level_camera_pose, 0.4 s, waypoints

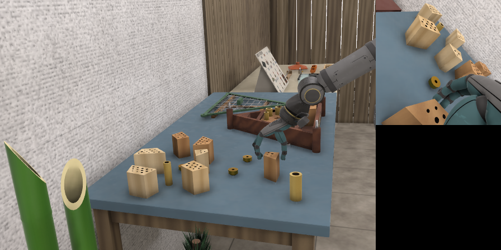R 207 426 1064, 0 100 0, -92 0 39, 52, tips 13 7 104, 20 71 105, 5 71 105. Base. Camera 491, -2 28 96, 100 8 0
R552607516500600500408500539052t500500500i500500500m500500500 B500500500

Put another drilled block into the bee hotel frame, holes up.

R552607516500600500408500539042t500506500i500495500m500495500
